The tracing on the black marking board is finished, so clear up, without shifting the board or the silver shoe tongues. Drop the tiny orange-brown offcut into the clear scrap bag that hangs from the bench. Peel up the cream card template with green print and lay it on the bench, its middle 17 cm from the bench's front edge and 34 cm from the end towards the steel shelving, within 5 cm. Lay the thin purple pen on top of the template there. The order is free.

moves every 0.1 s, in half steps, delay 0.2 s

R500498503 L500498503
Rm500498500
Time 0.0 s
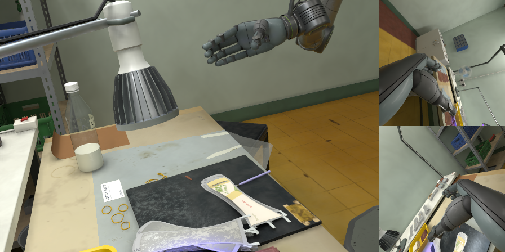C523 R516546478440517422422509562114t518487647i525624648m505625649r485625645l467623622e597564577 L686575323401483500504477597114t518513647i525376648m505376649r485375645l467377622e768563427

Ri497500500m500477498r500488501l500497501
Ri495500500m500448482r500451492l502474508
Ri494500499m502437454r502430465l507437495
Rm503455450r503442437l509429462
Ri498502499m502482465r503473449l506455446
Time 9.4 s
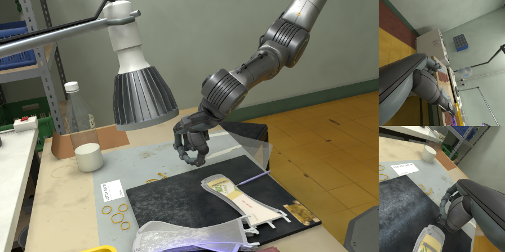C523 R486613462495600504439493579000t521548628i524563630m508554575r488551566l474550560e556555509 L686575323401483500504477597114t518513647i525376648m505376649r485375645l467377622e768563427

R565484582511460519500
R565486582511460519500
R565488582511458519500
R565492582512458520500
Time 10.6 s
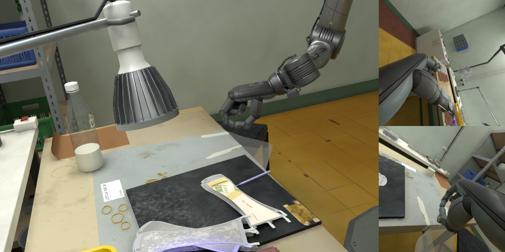C523 R517609503458590506411457514000t520548628i524562630m508554575r488551566l474550560e607569572 L686575323401483500504477597114t518513647i525376648m505376649r485375645l467377622e768563427

R546544562509462517500
R539556551507466513500
R530572539506472512500
R521584529504478508500
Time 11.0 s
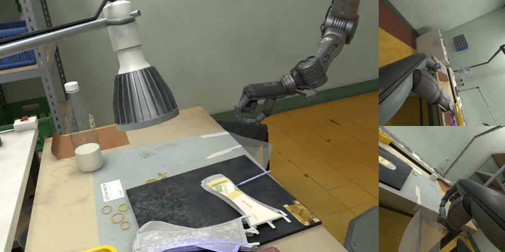C523 R526614515447585500416447490000t520548628i524562630m508554575r488551566l474550560e623562588 L686575323401483500504477597114t518513647i525376648m505376649r485375645l467377622e768563427

R512580517503484505500
R507564508502488504500
R503540502
hold
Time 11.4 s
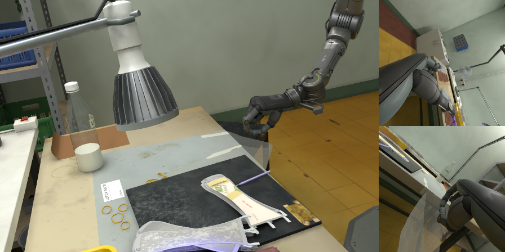C523 R530627520442581495422443476000t520548628i524562630m508554575r488551566l474550560e628560590 L686575323401483500504477597114t518513647i525376648m505376649r485375645l467377622e768563427

Rt502504497i500496497m500499503r500499502l501499502
Rt501497499i498504499m500498508r500496504l501499504
Rt501492500i498510500m500500509r500498510l501496507
Rt501491500i498510500m500500507r500499506l500498505
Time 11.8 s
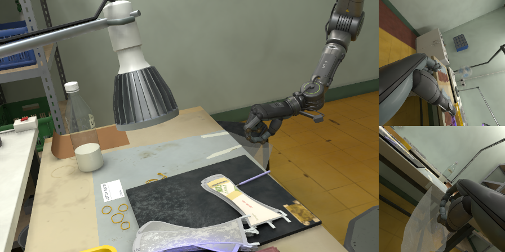C523 R530632520441581493423442474000t519548628i524562630m508553575r488551567l474550561e627561589 L686575323401483500504477597114t518513647i525376648m505376649r485375645l467377622e768563427

Ri499507501m500501504r500500504l500499503
Ri499502500m500500503r500500502l500500502
Rr500500502
Rm500500502r500500503l501500502
